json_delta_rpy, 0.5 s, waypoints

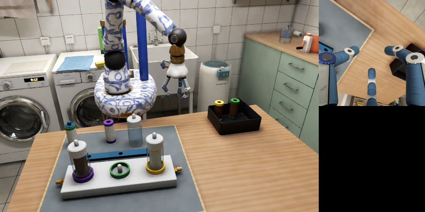R 321 271 1042, 2 1 -100, -7 100 1, 58, tips 0 -37 147, 32 19 147, -32 18 147. Base. Camera 1278 70 1507, -88 11 -47, 13 99 -2

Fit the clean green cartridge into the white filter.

{"arm": {"position": {"x": 26.5, "y": -182.6, "z": 15.8}, "rotation": {"roll": -0.9, "pitch": 0.3, "yaw": -13.2}, "thumb": {"thumb_x": 0.0, "thumb_y": 0.5, "thumb_z": 0.0}, "index": {"index_x": 0.1, "index_y": 0.1, "index_z": -0.1}, "middle": {"middle_x": 0.1, "middle_y": -0.2, "middle_z": -0.1}}, "base": {"forward": 0.0, "left": -0.1, "turn_left": 0.0}}
